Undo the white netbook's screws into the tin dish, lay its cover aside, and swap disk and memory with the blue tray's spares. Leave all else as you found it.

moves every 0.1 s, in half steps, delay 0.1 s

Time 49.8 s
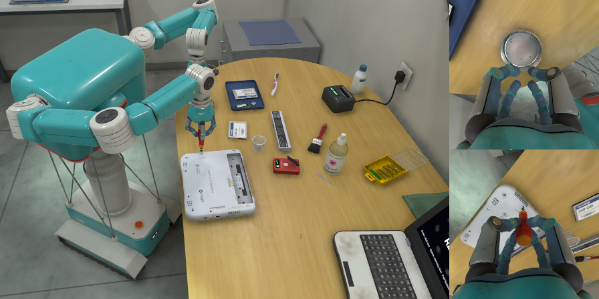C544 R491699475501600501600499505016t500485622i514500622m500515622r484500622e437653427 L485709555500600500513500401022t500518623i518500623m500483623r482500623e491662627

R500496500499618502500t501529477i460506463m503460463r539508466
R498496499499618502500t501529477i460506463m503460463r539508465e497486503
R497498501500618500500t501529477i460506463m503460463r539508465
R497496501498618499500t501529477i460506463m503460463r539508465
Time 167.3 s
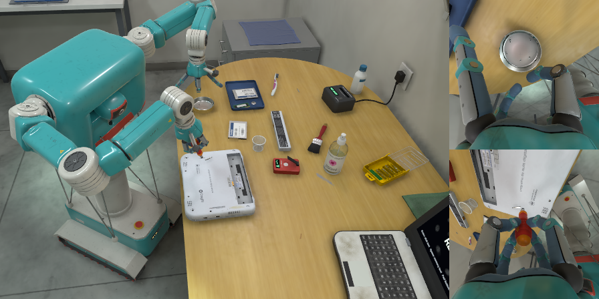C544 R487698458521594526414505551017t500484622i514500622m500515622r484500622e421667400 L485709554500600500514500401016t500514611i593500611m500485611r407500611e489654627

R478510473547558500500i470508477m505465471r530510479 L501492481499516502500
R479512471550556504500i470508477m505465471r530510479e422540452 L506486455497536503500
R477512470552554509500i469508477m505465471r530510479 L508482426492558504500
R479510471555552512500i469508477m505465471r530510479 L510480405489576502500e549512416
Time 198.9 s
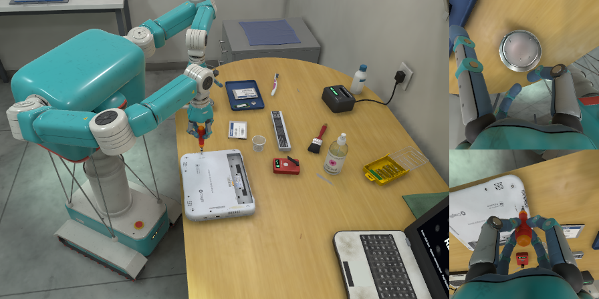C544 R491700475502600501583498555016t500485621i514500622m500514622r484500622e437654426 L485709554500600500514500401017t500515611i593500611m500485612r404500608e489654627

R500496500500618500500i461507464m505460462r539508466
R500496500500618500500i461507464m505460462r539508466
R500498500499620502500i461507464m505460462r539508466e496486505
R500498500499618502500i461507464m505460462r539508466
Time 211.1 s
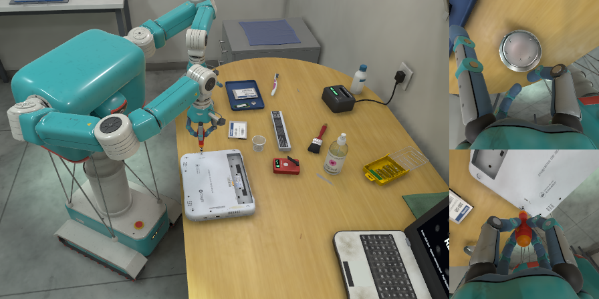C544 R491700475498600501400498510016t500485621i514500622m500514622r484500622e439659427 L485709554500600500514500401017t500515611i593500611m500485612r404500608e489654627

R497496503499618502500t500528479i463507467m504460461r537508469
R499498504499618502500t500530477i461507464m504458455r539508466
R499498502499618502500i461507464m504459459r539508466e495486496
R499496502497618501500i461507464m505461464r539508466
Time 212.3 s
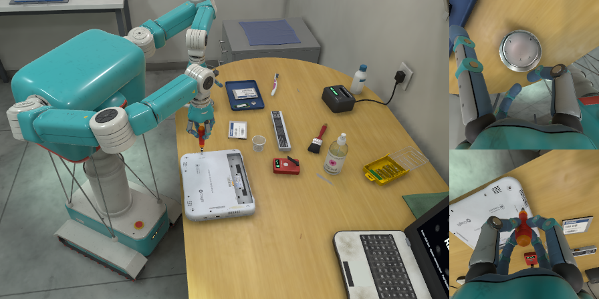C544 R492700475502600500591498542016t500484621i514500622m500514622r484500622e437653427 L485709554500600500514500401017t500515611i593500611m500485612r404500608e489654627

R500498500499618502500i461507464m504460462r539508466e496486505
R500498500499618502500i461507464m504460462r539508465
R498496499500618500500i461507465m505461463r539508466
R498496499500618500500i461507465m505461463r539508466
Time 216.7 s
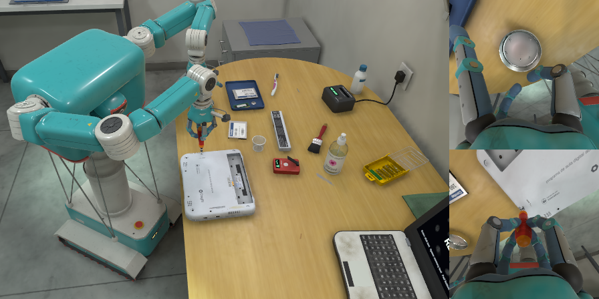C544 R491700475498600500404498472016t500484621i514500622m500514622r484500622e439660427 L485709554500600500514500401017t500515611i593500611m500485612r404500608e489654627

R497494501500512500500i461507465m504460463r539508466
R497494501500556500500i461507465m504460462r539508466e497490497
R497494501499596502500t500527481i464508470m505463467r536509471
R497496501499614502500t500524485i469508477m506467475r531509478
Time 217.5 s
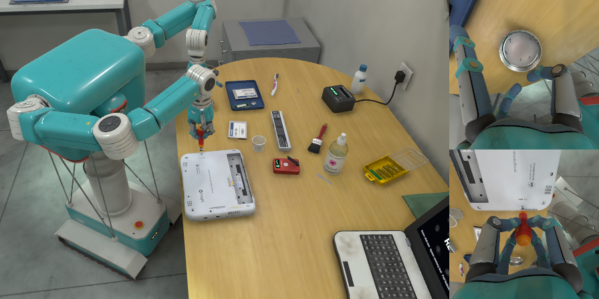C544 R491700475498600502427498568017t500484622i514500622m500514622r484500622e438658426 L485709554500600500514500401017t500515611i593500611m500485612r404500608e489654627

R499498502499618502500i461507464m505461464r539508466
R499496502500618500500i461507464m505461465r539508466e499488497
R499496502500618500500t500530477i461507464m504460462r539508466
R501496503499618502500i461507464m504460461r539508466
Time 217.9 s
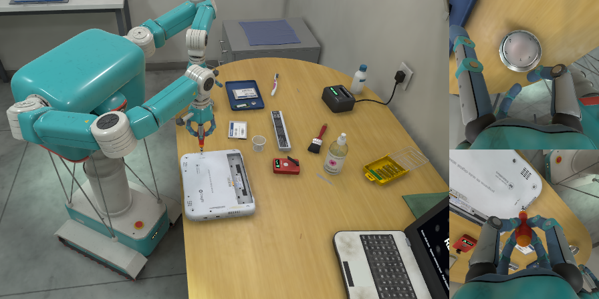C544 R491700475501600502506498600016t500485621i514500622m500515622r484500622e437656426 L485709554500600500514500401017t500515611i593500611m500485612r404500608e489654627

R501498503499616502500i461507464m504460462r539508466e499490504
R501498503499616502500i461507464m505461463r539508466
R500496500500618500500i461507464m505460463r539508466e497482503
R500498500500618500500i461507464m504460462r539508466
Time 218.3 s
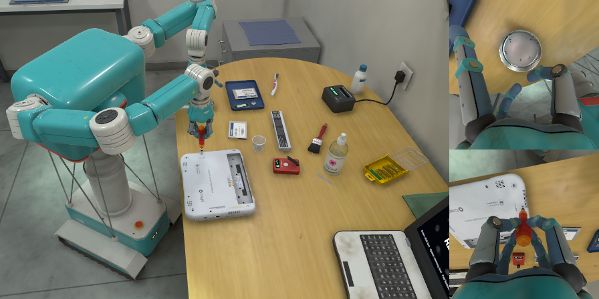C544 R491699476502600501580498560016t500485621i514500622m500514622r484500622e437653426 L485709554500600500514500401017t500515611i593500611m500485612r404500608e489654627

R500498500499618502500i461507464m504460462r539508466
R500496500499616502500i461507464m504460462r539508466
R500496500500618500500i461507464m504460462r539508466e499482508
R498498499500618500500i461507464m504460462r539508466
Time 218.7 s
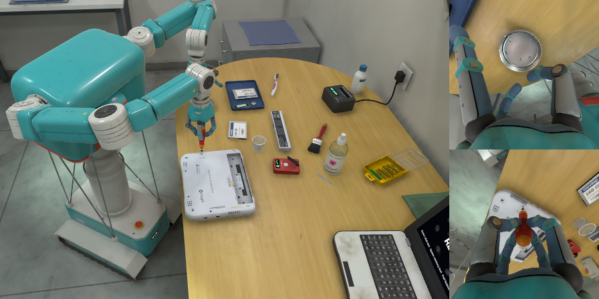C544 R492699475502600499597498477016t500484621i514500622m500514622r484500622e437651428 L485709554500600500514500401017t500515611i593500611m500485612r404500608e489654627

R499496497500618500500i461507464m504460462r539508466
R499498497499616502500i461507464m504460462r539508466e497484507
R498498499499618502500i461507464m504460462r539508466
R498498499500618500500i461507464m504460462r539508466
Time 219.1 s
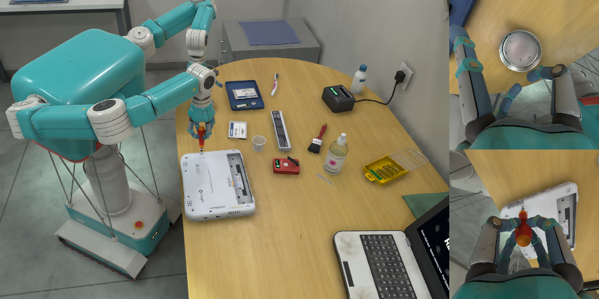C544 R492700475500600498545498411016t500484621i514500622m500514622r484500622e436647429 L485709554500600500514500401017t500515611i593500611m500485612r404500608e489654627

R498500499500604500500i461507464m504460462r539508466
R498504499500560500500i461507464m504460462r539508466
R497506501500506500500t500529478i462507466m505461464r539508467
R497506501500446500500t500528479i463508467m505462466r537509469e503506499
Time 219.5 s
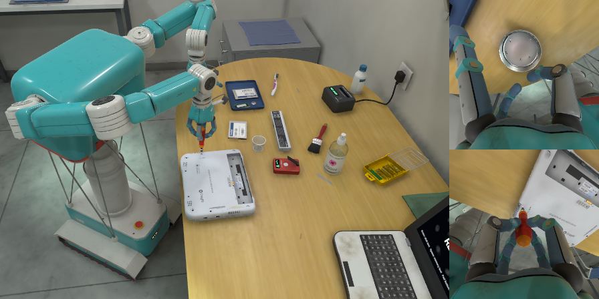C544 R492700474499600498478498402016t500485621i514500622m500514622r484500622e436645430 L485709554500600500514500401017t500515611i593500611m500485612r404500608e489654627

R499506502500400500500t500529478i461507465m504460463r539508466
R499506502498382499500t500529477i461507464m504459460r539508466
R499506502498380499500i461507464m504460462r539508466
R499506502500380500500i461507465m505461464r539508466e502514494
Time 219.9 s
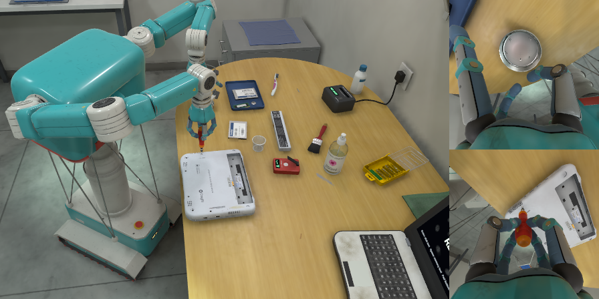C544 R492700475501600498535498407016t500484621i514500622m500514622r484500622e436647429 L485709554500600500514500401017t500515611i593500611m500485612r404500608e489654627

R497504503500378500500i461507465m505461464r539508466
R497504501501378498500i461507465m505461463r539508466
R497504501501380498500i461507465m504460463r539508466
R497504501500380500500t500529478i461507465m504460463r539508466
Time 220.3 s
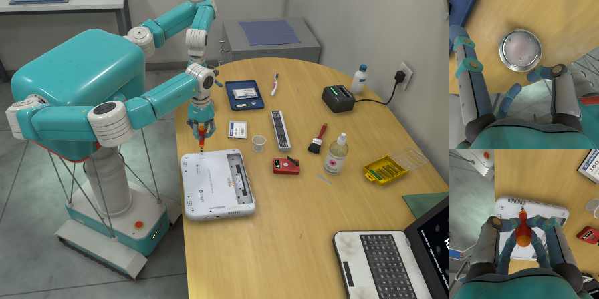C544 R492700475502600499594497467016t500485621i514500622m500515622r484500622e437650427 L485709554500600500514500401017t500515611i593500611m500485612r404500608e489654627

R497504501500378500500i461507465m504461463r539508466e503514497
R497504501500378500500i461507465m504461463r539508466
R496504500499378497500i461507465m504460463r539508466
R496504500501378498500i461507465m504460463r539508466
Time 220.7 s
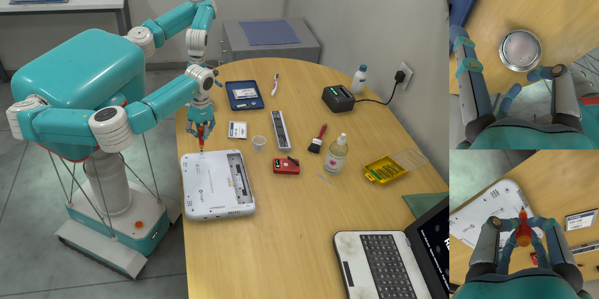C544 R491700476502600501586498551016t500485621i514500622m500515622r484500622e437653426 L485709554500600500514500401017t500515611i593500611m500485612r404500608e489654627

R496504499500380500500i461507465m504461463r539508466e501514496
R498504499500380500500i461507465m504461463r539508466
R498504499501380498500i461507465m504460463r539508466
R499504497501378498500i461508465m504460463r539508466
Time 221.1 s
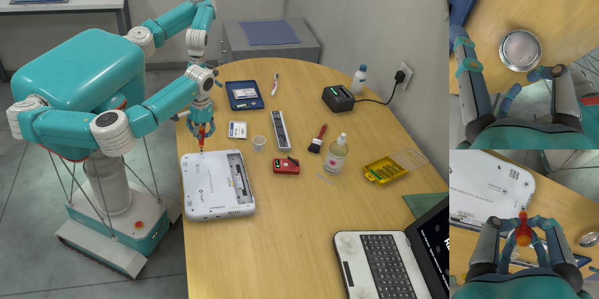C544 R491700476500600502517498599016t500485621i514500622m500515622r484500622e437656426 L485709554500600500514500401017t500515611i593500611m500485612r404500608e489654627

R497504497499380497500i461507465m504460463r539508466e501508498
R498504499499378497500i461507465m504461463r539508466
R499504497500378500500i461508465m505461463r539508466
R501504498500378500500i461508465m504461463r539508466
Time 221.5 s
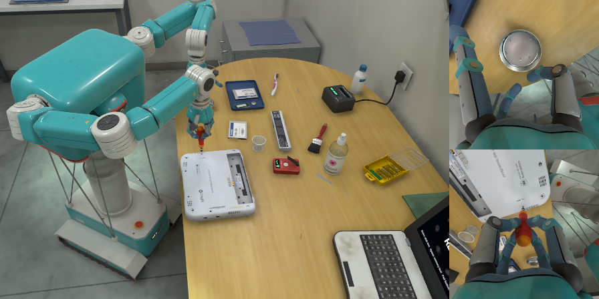C544 R491700475499600502435498576016t500485621i514500622m500515622r484500622e438657426 L485709554500600500514500401017t500515611i593500611m500485612r404500608e489654627

R501504498500378500500i461508465m504460463r539508466e501508503
R500504500501380498500i461508465m504461463r539508466
R500504500501394498500i461508465m504461463r539508466
R500504500500436500500i461508465m504461463r539508466
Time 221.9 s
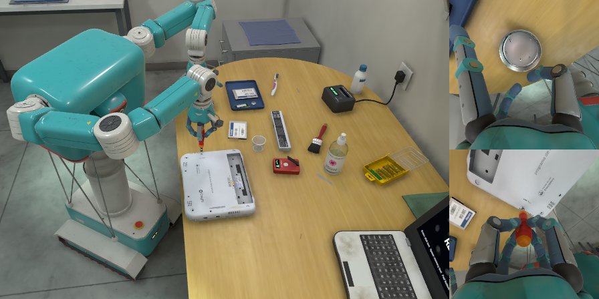C544 R491700475498600500400498499016t500485621i514500622m500515622r484500622e439659427 L485709554500600500514500401017t500515611i593500611m500485612r404500608e489654627

Ri461508465m504461463r539508466
Ri461508465m504461463r539508466
Ri461508465m504461463r539508466
Ri461508465m504461463r539508466
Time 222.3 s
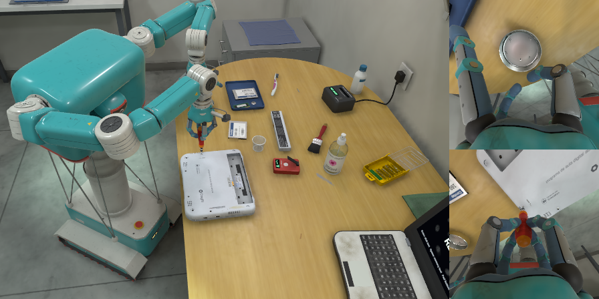C544 R491700475498600500404498472016t500485621i514500622m500515622r484500622e439660428 L485709554500600500514500401017t500515611i593500611m500485612r404500608e489654627

R498502499i461508465m504461463r539508466
R498496499i461508465m505461464r539508466
R497494501500524500500i461508465m504460463r539508466
R497494501500570500500i461508465m504460462r539508466e497490497
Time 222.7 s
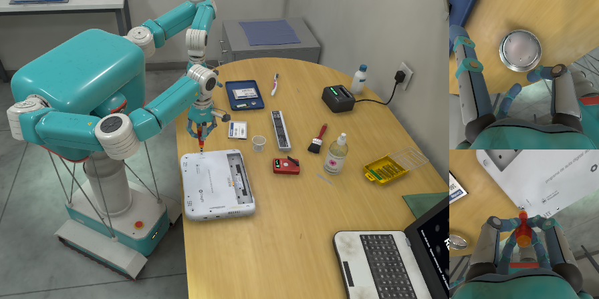C544 R491700475498600500404498472016t500485621i514500622m500515622r484500622e439660428 L485709554500600500514500401017t500515611i593500611m500485612r404500608e489654627

R497494501500604500500t500525483i466509473m505464470r534510474
R497496501500614500500t500524484i468509476m506467474r531509477
R497498503499616502500t500526482i465508472m505462467r535509473
R497498503499620502500t500529478i462507466m504458457r538508468e497488497
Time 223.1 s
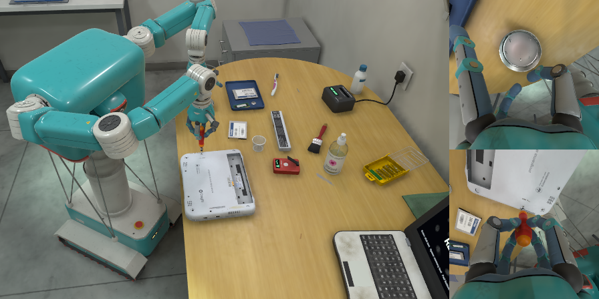C544 R491699475498600501407498536017t500484622i514500622m500515622r484500622e438658427 L485709554500600500514500401017t500515611i593500611m500485612r404500608e489654627

R499496504499618502500t500530477i461507464m504458456r539508466
R499496502499618502500i461507464m504460461r539508466
R499496502500618500500i461507464m505462465r539508466
R499498502500618500500i461507464m505461464r539508466e496488499
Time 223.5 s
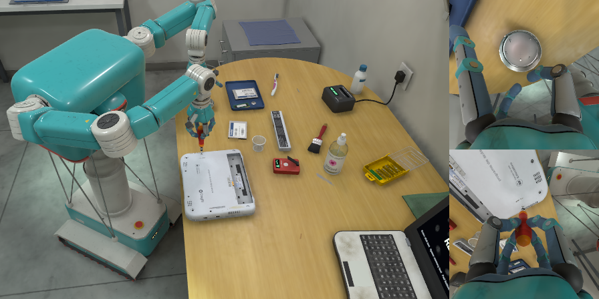C544 R491699475499600502469498595016t500484622i514500622m500514622r484500622e438656426 L485709554500600500514500401017t500515611i593500611m500485612r404500608e489654627

R499498502499616502500i461507464m504460461r539508466
R501496503499618502500i461507464m504460461r539508466
R501496503499620502500i461507464m504460462r539508466
R499498502500618500500i461507464m504460462r539508466e499484504
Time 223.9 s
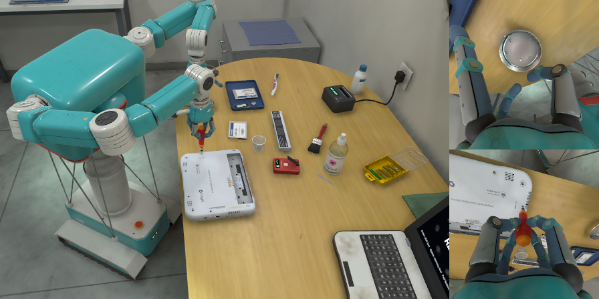C544 R491699475501600502552498585016t500484621i514500622m500514622r484500622e437654426 L485709554500600500514500401017t500515611i593500611m500485612r404500608e489654627

R500498500500618500500i461507464m504460462r539508466
R501496498499618502500i461507464m504460462r539508466
R500498500499618502500i461507464m504460462r539508466e499484508
R500498500500616500500i461507464m504460462r539508466
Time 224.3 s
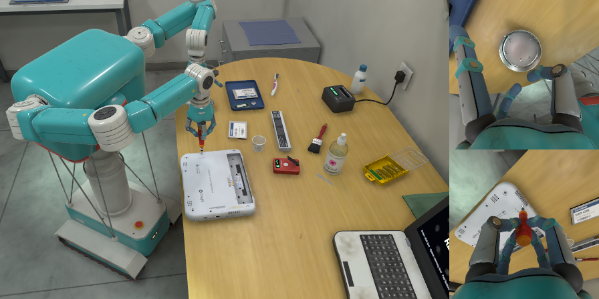C544 R492699475502600500599498514016t500484621i514500622m500514622r484500622e437651427 L485709554500600500514500401017t500515611i593500611m500485612r404500608e489654627

R500496500500618500500i461507464m504460462r539508466
R499496497499620502500i461507464m504460462r539508466
R498498499499618502500i461507464m504460462r539508466e499486508
R498498499500618500500i461507464m504460462r539508466
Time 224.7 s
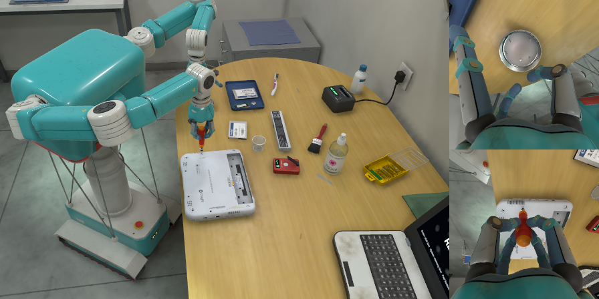C544 R492699475501600498574498433016t500484621i514500622m500514622r484500622e436648428 L485709554500600500514500401017t500515611i593500611m500485612r404500608e489654627

R498498499500618500500i461507464m504460462r539508466e497480507
R499498497499618502500i461507464m504460462r539508466
R498500499497592501500i461507464m504460462r539508466
R496506500500546500500i461507464m504460462r539508466
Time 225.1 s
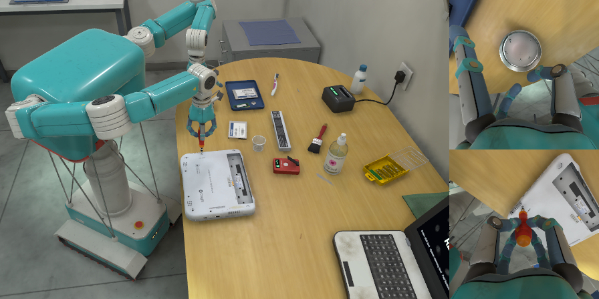C544 R492699474500600498497498400016t500484621i514500622m500514622r484500622e436645430 L485709554500600500514500401017t500515611i593500611m500485612r404500608e489654627

R497506501500486500500t500528479i463508468m505462466r537509469
R499506502500428500500i463508467m505462465r538508468
R499506502500392500500t500529478i461507465m504460462r539508466e504516495
R499506502501382498500i461507465m504460461r539508466
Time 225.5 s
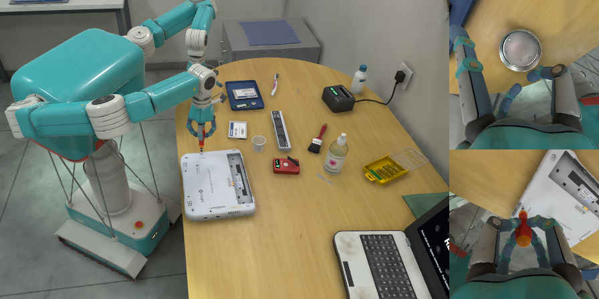C544 R492700475500600498500498400016t500484621i514500622m500514622r484500622e436645430 L485709554500600500514500401017t500515611i593500611m500485612r404500608e489654627

R499506502501378498500i461507465m504460462r539508466
R499504502500378500500i461507464m504461463r539508466
R497504501500378500500i461507465m504461463r539508466e504516495
R497504503501378498500i461507464m504460462r539508466
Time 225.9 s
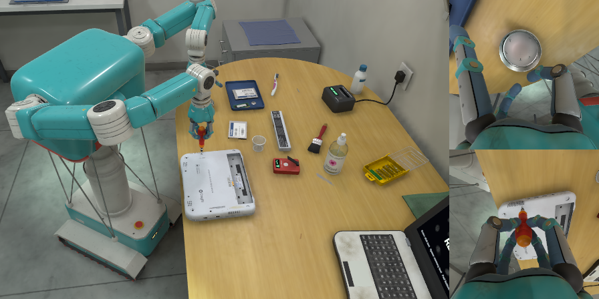C544 R492700475502600499576498435016t500484621i514500622m500514622r484500622e437649428 L485709554500600500514500401017t500515611i593500611m500485612r404500608e489654627

R497504503501380498500i461507465m504460462r539508466
R497504501498380499500i461507464m504460462r539508466e502518494
R497504501498380499500i461507465m504460463r539508466
R496504500501378498500i461507465m504460463r539508466
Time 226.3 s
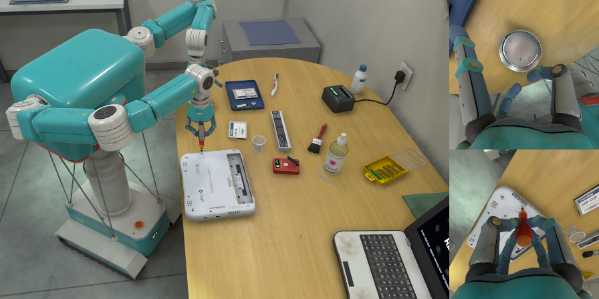C544 R492700475502600500599498516016t500484621i514500622m500514622r484500622e437651427 L485709554500600500514500401017t500515611i593500611m500485612r404500608e489654627

R496504499501378498500i461507465m504460462r539508466e499514491
R496504499500378500500i461507465m504460462r539508466
R498504499500378500500i461507465m504460462r539508466
R498504499501378498500i461507465m504460463r539508466
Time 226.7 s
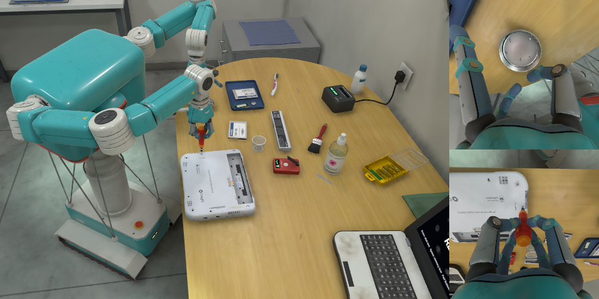C544 R491700476501600502551498586016t500484621i514500622m500514622r484500622e437654426 L485709554500600500514500401017t500515611i593500611m500485612r404500608e489654627

R496504499501380498500i461508465m504460462r539508466e503510499
R498504499501378498500i461508465m504460463r539508466
R499504497501378498500i461508465m504460462r539508466
R499504497498380499500i461508465m504460462r539508466
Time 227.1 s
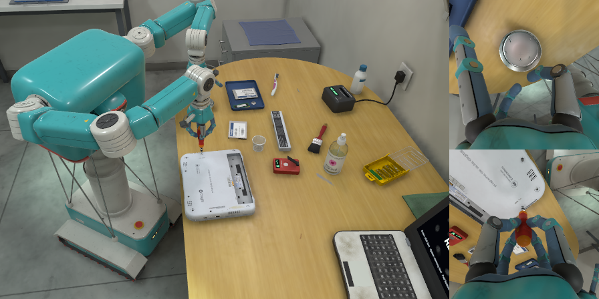C544 R491700475500600503467497594016t500484621i514500622m500514622r484500622e438656426 L485709554500600500514500401017t500515611i593500611m500485612r404500608e489654627

R498504499498380499500i461508465m504460463r539508466e501508503
R500504500501378498500i461508465m504461463r539508466
R501504498501378498500i461508465m504460463r539508466
R501504498500378500500i461508465m504460462r539508466
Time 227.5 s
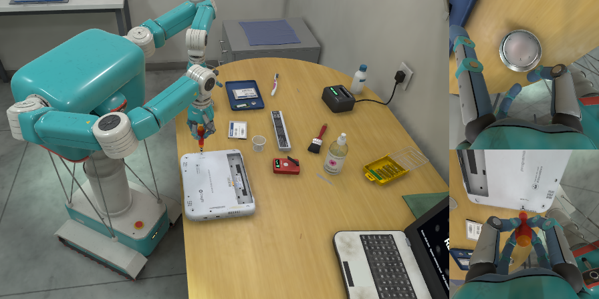C544 R491700475498600501406498535016t500484621i514500622m500514622r484500622e438658427 L485709554500600500514500401017t500515611i593500611m500485612r404500608e489654627

R500504500500404500500i461508465m504460463r539508466
R500504500500450500500i461508465m504460463r539508466
R498504499i461508465m504460463r539508466e499500497
Ri461508465m504460463r539508466e499500497
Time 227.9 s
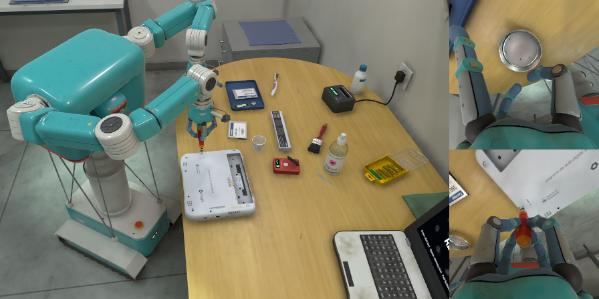C544 R491700475498600500404498473016t500484621i514500622m500514622r484500622e439660428 L485709554500600500514500401017t500515611i593500611m500485612r404500608e489654627

Ri461508465m504460463r539508466
Ri461508465m504460462r539508466
R497500501i461508465m504460462r539508466
R497496501500500500500i461508465m504460463r539508466
R498494499500532500500i461508465m504460462r539508466
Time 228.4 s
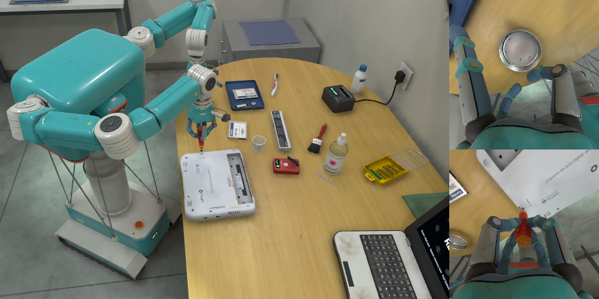C544 R491700475498600500404498472016t500484621i514500622m500514622r484500622e439659427 L485709554500600500514500401017t500515611i593500611m500485612r404500608e489654627

R497494501500580500500i461508465m504460462r539508466
R497494501500608500500t500527481i464508470m505463467r536509471e499492497
R497496501499616502500t500524483i468509475m506466472r532510476
R497496501499618502500t500527480i464508470m505462465r536509471e497490497
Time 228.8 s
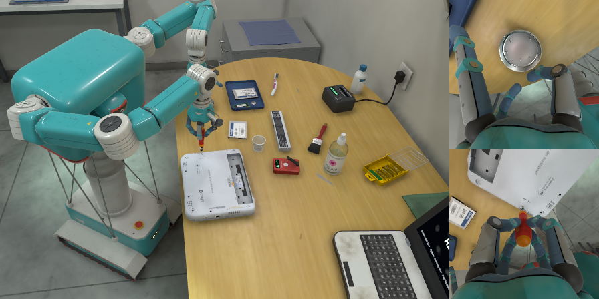C544 R491699475498600501402498520016t500484622i514500622m500514622r484500622e438659427 L485709554500600500514500401017t500515611i593500611m500485612r404500608e489654627

R499498504500618500500t500530477i461507465m504458456r539508466
R499496504500618500500i461507464m504458457r539508466
R499496502499618502500i461507464m504460462r539508466e497488497
R499496502499618502500i461507465m505461465r539508466
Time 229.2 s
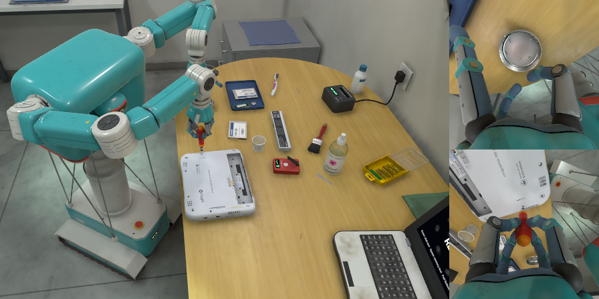C544 R491699475499600502452498588016t500484622i514500622m500514622r484500622e438657426 L485709554500600500514500401017t500515611i593500611m500485612r404500608e489654627

R499496504500618500500i461507464m504461463r539508466
R499498502500620500500i461507464m504460461r539508466e496488499
R501498503499618502500i461507464m504460461r539508466
R501498503499618502500i461507465m504460462r539508466
